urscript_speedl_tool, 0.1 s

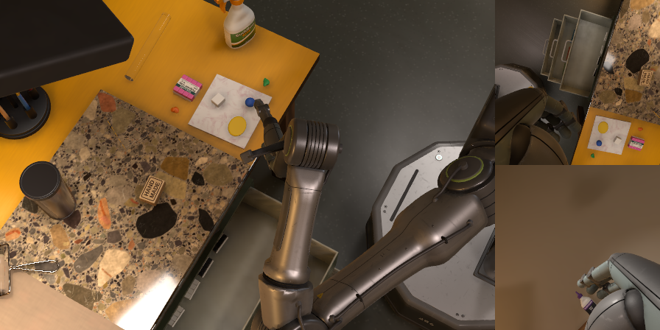R -68 951 939, -89 -3 -46, -43 -27 86, 114, tips 18 -13 147, 25 124 148, 5 125 149, -15 125 145, -33 123 122. L -24 1247 592, -35 45 82, -16 -89 42, 81, tips 18 -6 148, 25 -105 149, 5 -105 149, -15 -106 145, -33 -108 129. Camera 2356, -4 92 38, 100 5 0

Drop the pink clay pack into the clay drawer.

speedl(in_tool([0.000, 0.000, 0.000, 0.00, 0.00, 0.00]), a=5) # right
rq_move(0) # right
set_thumb([0.000, 0.000, 0.000]) # right
set_index([0.000, 0.000, 0.000]) # right
set_middle([0.000, 0.000, 0.000]) # right
set_ring([0.000, 0.000, 0.000]) # right
set_little([0.000, 0.000, 0.000]) # right
speedl(in_tool([0.041, -0.033, 0.142, -0.13, 0.13, -0.68]), a=5) # left
rq_move(73) # left
set_thumb([0.000, 0.000, 0.000]) # left
set_index([0.000, 0.000, 0.000]) # left
set_middle([0.000, 0.000, 0.000]) # left
set_ring([0.000, 0.000, 0.000]) # left
set_little([0.000, 0.000, 0.000]) # left
